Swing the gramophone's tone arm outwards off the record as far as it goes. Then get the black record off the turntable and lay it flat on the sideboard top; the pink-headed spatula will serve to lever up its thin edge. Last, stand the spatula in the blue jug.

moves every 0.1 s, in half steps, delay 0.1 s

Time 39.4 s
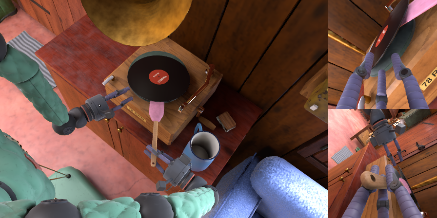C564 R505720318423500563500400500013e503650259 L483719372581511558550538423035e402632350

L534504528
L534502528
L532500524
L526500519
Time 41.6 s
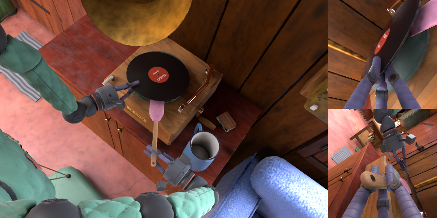C564 R505720318423499563500400499014e503650259 L489712378582513555544546423008e401625353

L492464501
L496480502504502501500
hold
hold
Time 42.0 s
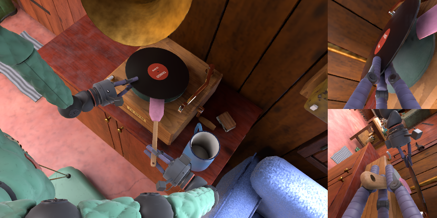C564 R505720318423500563500400499014e503650259 L489708378583515554541549423008e400621354

hold
hold
R492488494498504503500 L489494504
R485476486495506506500 L480492510501498498500
R477456475489512514500 L460488523501496498500
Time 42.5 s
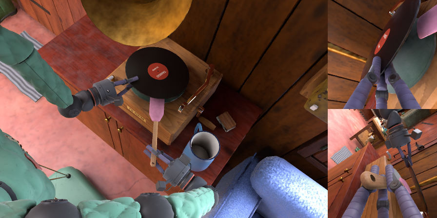C564 R504719317424499565501400500014e503648258 L488708379583514554541549424008e399621354

R470438467484518518500 L440484533500494500500
R472422464479522524500 L422480544500490500500
R475412466477526527500 L409478554497488500500
R485406474475526529500 L403480562497488500500
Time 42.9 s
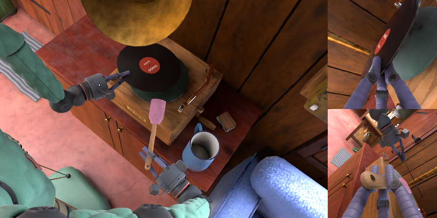C564 R500708312432498573514402510014e502633249 L477706386580515558544549425008e392617359

R493406482475528529500 L402482566499488502500
R501406488477528530500 L401486571500488500500
R506406492476528532500 L406490574500486500500
R509406494476528532500 L408494578499486502500
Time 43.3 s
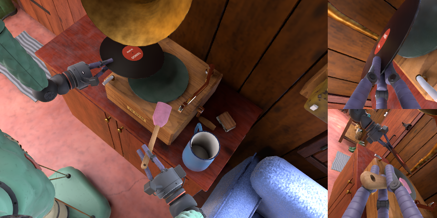C564 R500693310445498584533408520013e498615242 L462704397576517562549549427008e381613365

R512408497474526531500 L411496581499486502500
R518416499475526529500 L413498585499488502500
R524424501475528529500 L415502586499488502500
R534434505477528530500 L416504587499488502500
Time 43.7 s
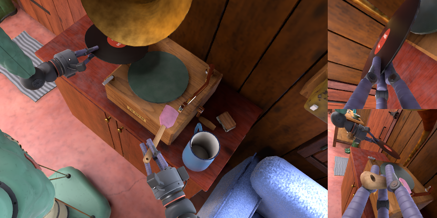C564 R503680309459503591552419527013e492599238 L448704411572519567553549430008e371611371

R543444510477528530500 L416506587500488500500
R550452513475528529500 L416510587500488500500
R556458515475528529500 L418516586499488502500
R560460517475530529500 L423530582499488502500
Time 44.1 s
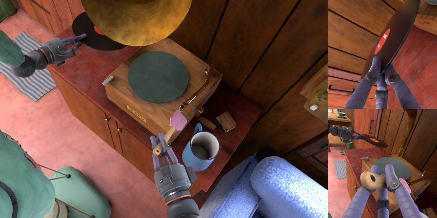C564 R512672311473511596570434527014e487589237 L435706425567520572557549433008e362612376

R561462516475530529500 L428544578499488502500
R561464516475530529500 L438564569497488500500
R561466516475528529500 L447578560499488502500
R561470519475528529500 L461594545499490502500
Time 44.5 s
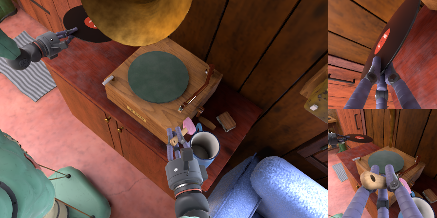C564 R522666314486521597584451523014e483582238 L424716437562522575560548436008e358620381

R563474520475528529500 L471602535500490500500
R565482524474528531500 L481608526500492500500
R566490525474530531500 L486610519500494500500
R568498529475530529500 L489606514499494502500
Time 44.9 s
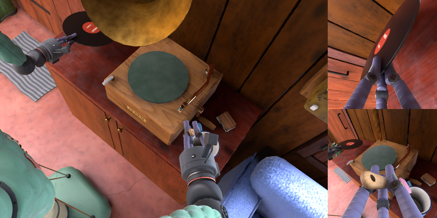C564 R533664318496534594594469515014e481577240 L421734443558523578563548439008e358637384

R570502530475530529500 L492598511
R570506533474528528500 L491578508500496500500
R569506532474528528500 L494558505500496500500
R567506531477528527500 L496542502
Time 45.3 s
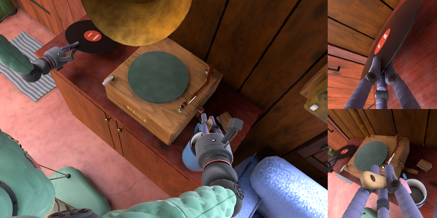C564 R545665324504548588599487503014e483577244 L419749445556524579564548440008e359651385

R562504527478528526500 L497530500
R547504521483522520500 L498524499
R532502514488516513500 L497518500
R517498508494508508500 L498512499
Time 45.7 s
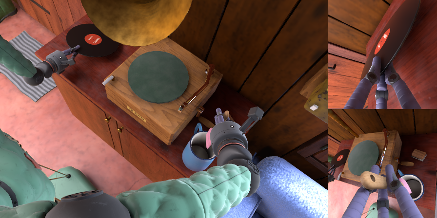C564 R554666328508558581600499491014e485578249 L419754445556524580564548441008e360656385

hold
L498498499
hold
hold
hold
